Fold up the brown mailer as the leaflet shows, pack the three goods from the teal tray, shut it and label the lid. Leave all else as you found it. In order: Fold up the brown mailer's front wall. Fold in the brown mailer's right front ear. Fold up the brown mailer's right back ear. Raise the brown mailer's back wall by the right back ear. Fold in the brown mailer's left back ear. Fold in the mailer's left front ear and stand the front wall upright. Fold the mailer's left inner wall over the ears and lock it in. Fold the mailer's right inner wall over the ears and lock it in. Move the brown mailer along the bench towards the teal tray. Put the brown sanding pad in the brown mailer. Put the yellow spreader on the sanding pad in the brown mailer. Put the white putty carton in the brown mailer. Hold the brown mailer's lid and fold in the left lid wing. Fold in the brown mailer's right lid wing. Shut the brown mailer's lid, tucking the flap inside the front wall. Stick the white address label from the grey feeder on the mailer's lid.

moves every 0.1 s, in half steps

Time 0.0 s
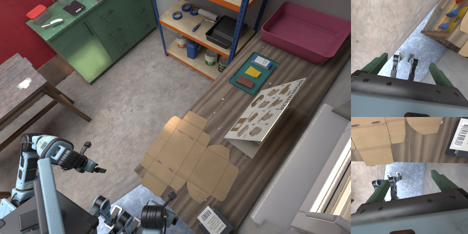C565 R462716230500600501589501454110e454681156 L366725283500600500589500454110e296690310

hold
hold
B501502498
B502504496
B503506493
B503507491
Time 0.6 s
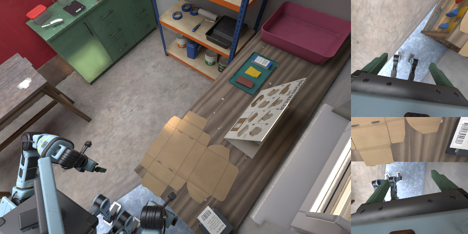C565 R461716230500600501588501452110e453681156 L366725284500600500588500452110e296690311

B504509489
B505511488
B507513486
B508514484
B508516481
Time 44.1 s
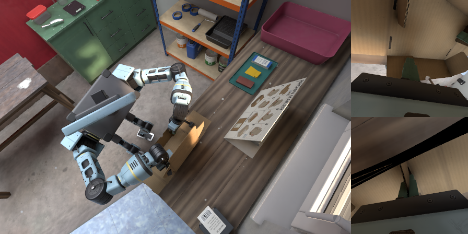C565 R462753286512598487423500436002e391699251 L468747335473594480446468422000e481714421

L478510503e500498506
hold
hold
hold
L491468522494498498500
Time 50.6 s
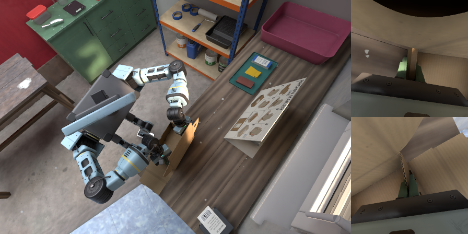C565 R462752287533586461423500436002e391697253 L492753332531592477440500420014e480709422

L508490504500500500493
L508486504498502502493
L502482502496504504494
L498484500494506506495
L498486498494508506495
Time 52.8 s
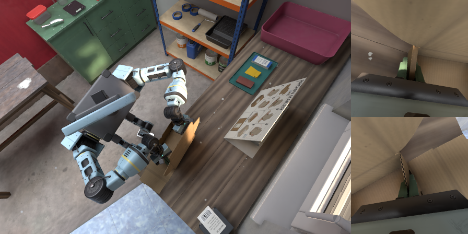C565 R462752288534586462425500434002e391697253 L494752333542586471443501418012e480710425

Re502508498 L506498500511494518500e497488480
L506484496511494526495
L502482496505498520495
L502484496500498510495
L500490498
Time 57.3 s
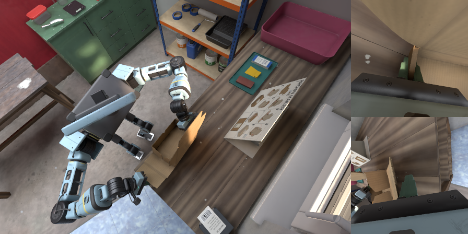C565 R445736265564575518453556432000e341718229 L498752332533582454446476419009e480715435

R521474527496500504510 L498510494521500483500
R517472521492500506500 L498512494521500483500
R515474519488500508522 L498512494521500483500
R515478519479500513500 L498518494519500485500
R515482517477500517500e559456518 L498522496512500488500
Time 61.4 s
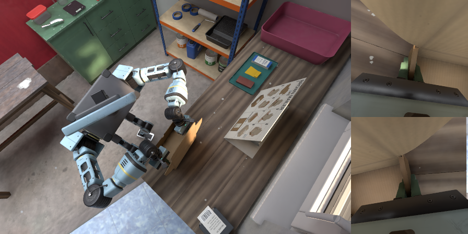C565 R460748287530593478443499418009e387704246 L497752332545584471444502417009e480709425

R506498504500498498508 L500524496500500496508
R506504502496498492500 L500526496500500498500
R506510500492498488500 L500528496
R506514498491500486508 L500530496498500500500
R506518498488500488500 L500532496498500502508
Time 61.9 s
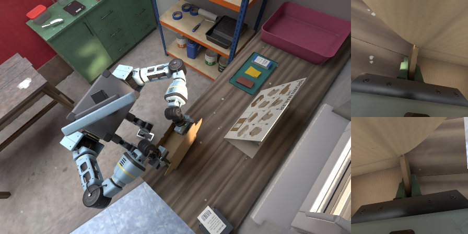C565 R461749286538589473444499417009e386704246 L497752332545585472444502417010e480709424

R504524498488498490500 L500534496
R504528498486498489500 L502536496498502502500
R504530496486500489500 L502538496
R504534496486500489500e504502502 L502540496498502504500
Re504506500
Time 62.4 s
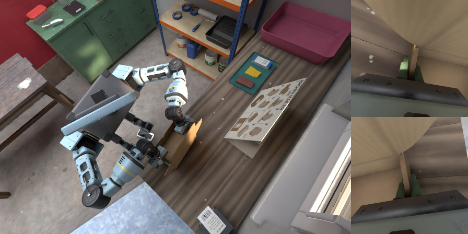C565 R461750285544584468444498417010e386704245 L497752332544585472444501417010e480709424

L502540496498502502508
hold
hold
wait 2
R502514498494500496505 L504518498498500500505
R502496502498498498500 L502498502
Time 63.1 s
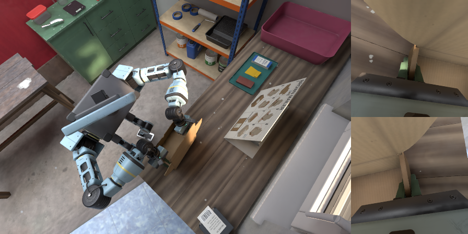C565 R461750285544584468444498417009e386705245 L497752332543586472444501417010e480709424

R495482516498496500500 L491484518498498498500
R489472530498494498500 L481474535498494498500
R482480539500494500500e504478510 L472480545498494500500e497482536
R485494535500494500500 L473494539500494502500
R491502522 L483500523
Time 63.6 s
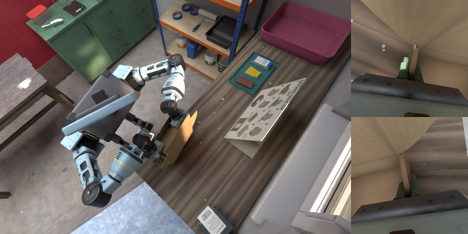C565 R458746293546583469447498415009e387701247 L491749341545585474448501415009e479706432

L494502508500498502500
hold
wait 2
R502500500500498500500 B501503499
B502507498
B503510498
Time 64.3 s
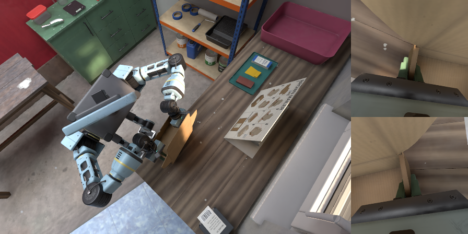C565 R459746294546583470448498415009e388701248 L492749342545585474448501414009e480706433

B504513498
B505516497
B505519495
B506522495
R500500502500500500500 B507525494
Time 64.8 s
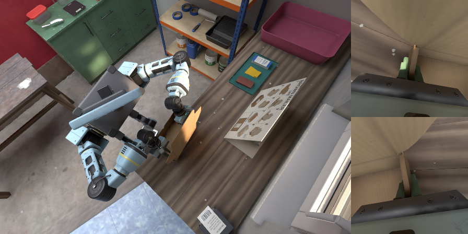C565 R464746299546583469447498415009e393701255 L498749347545585473447501415009e488706438

B508528494
B509530493
B510531493
B510533492
B510535492
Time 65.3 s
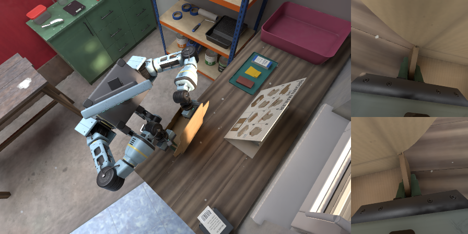C565 R474746309545583468444498417009e402701266 L510749355544585472445501417009e502706447

B511536492
B511538492
B511538492
B511538491
B512539491
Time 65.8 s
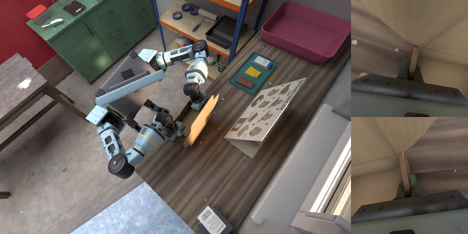C565 R487746320544583466442498419009e413701280 L524749366543585471442501419009e519706457

B512539491
B511538492
B511537492
B511536492
B510534492
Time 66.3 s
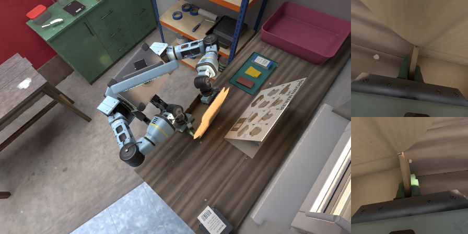C565 R501746331543583465439498421009e425701293 L539749376542585469439501420009e537706467

B509532492
B509531493
B509529494
B508527494
B507524494
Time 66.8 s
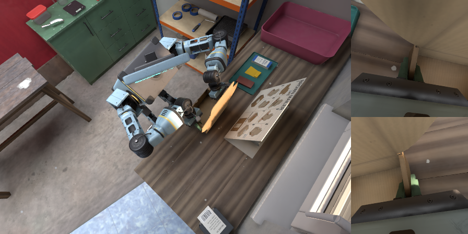C565 R511746339542583464437498422009e435701304 L550749382541585468438501422009e551706474

B506521495
B506519496
B505516497
B503512497
B502509498
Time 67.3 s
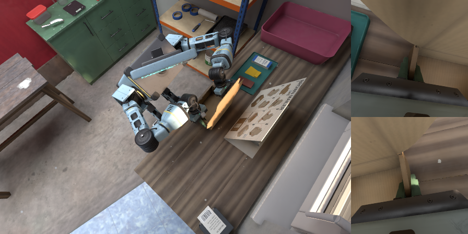C565 R518746344541583463436498423009e441701310 L558749387541585468436501423009e559706478

B502505499
hold
R500502500
hold
hold
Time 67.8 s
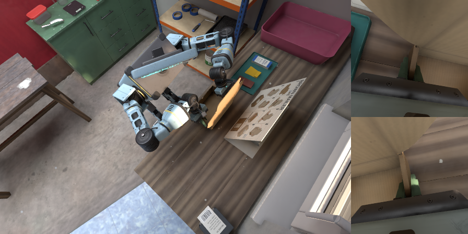C565 R519746345541583463436498424009e442701310 L559749387541585467436501423009e561706479

hold
hold
R500510500500500500490 L500510500500500500490
R500520500 L500518500
R500520500 L500518500
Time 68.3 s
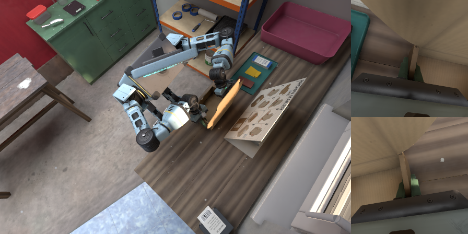C565 R519749345541583463435498424009e442702310 L559751388541585468436501423009e561707479

R500512500500500500531 L500510500500500500531
hold
hold
hold
hold
hold
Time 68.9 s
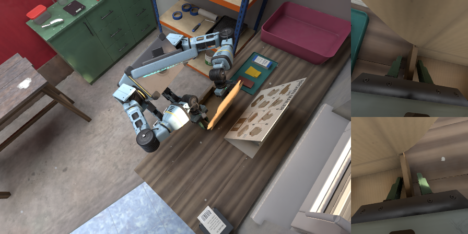C565 R519750345541584463435498424040e442703310 L559752387540586468436501423040e561708479

R500496500 L500496504
R494472504 L487462514
R488444510 L475422523
R483430513 L469404529502500504500e485448513
R485432513e490460510 L477408535506502508540e485452519
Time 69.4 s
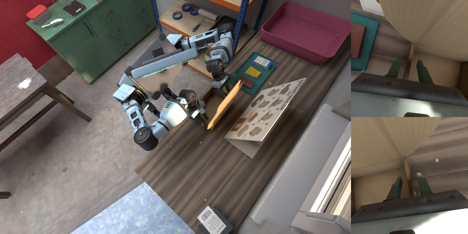C565 R516738347541583463436498424040e441698311 L553735393539587469436501423040e559701481

R488442508508506500500e490468508 L508432548510502510540e491474536
R490452504518514503500e488482502 L542458564511502514540e496494554
R492462502526518503500e490492500 L563482570513502515532
R492466500530520503500 L575496575513502515500
R492468496530522501500 L577504571511500514500
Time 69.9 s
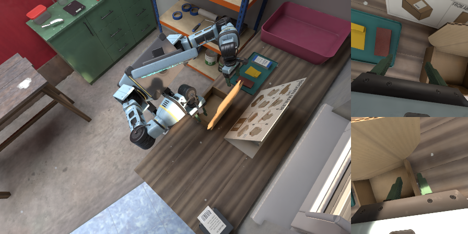C565 R513727348536590474427510433040e438693311 L565727409527593477434501425086e558700495

R492468494530522501500 L579508569512500512500
R492468494530522503500 L582520559514502513500
R492470492530522503500 L584534545514502513500e502516512
R492470490530522503500 L589546535e504518506
R492472490528520501500 L581546527e504524510
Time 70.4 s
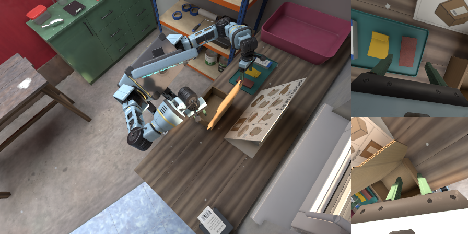C565 R511717346530595496413526457040e434694310 L589735424515598486433500426086e558706501

R496482496518514501500 L549532518e502516508
L516512507
R500498500
hold
R500500500
hold
R498502500 L500498498
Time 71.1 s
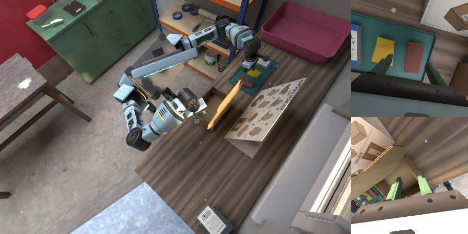C565 R510716346530595499412527462040e433694309 L593738426516598486433500426086e559708502

L498498498
hold
hold
hold
R496486496514508501500 L488522494500494502497
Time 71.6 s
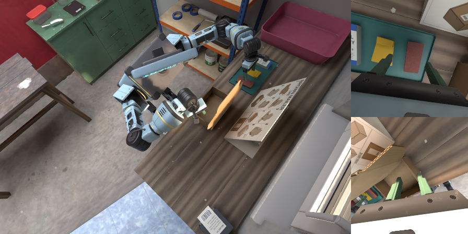C565 R510716346530595499412527462040e433694309 L593738425516598486433500426086e559708502

R492474492526518501500 L478546489500490502500
R490470490532522503500 L478556489500492500497
R492470492532522503500 L486552491500494500500
R492468492530522503500 L494542498500496500497
R492470490528522501500 L498532500
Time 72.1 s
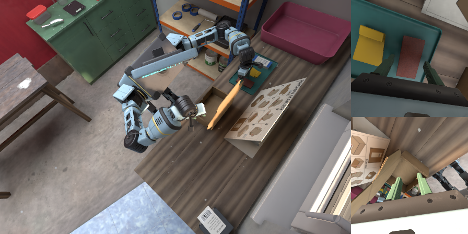C565 R508708343530593520406532488040e429695307 L589751423517598487438500421077e559713503

R494482494518514501500 L500518500500500500497
R498494498
hold
L500500500500500500497
hold
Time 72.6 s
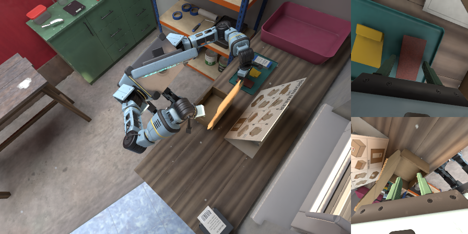C565 R507706343531592526406533496040e428696307 L589753423517598487439500421071e559714504

L500500500500500500497
hold
L500500500500500500497
hold
L500500500500500500497
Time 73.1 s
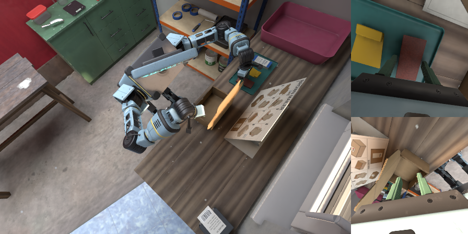C565 R507706343531592525406533496040e428696307 L589753423517598487439500421062e559714504

hold
L500500500500500500497
hold
L500500500500500500497
hold
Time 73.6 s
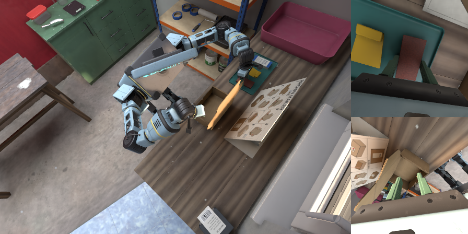C565 R507706343531592525406533496040e428696307 L589753423517598487438500421056e559714504

L500500500500500500497
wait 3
R496486496512508500500e500498500 L496452500e496474496
R494474492526518501500e484498495 L488408502500502500500e494458490
R494468488532522501500 L460404504e492458498
R498468488532522503500 L430424505500502500500
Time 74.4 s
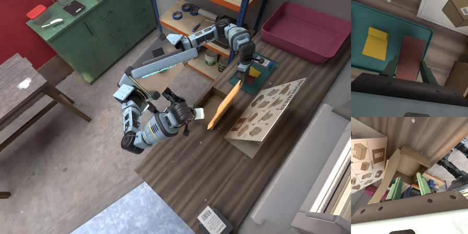C565 R506701341533587536406531511040e426696306 L585738423517598487438500422056e558707503

R508474488530522503500 L412444501500502502500
R515474487530522501500 L404456488500504502500
R521480485532522501500 L408476458
R525484485532522501500 L416490433500502502500e504474438
R531492487530522503500 L425500419500504502500e503472426
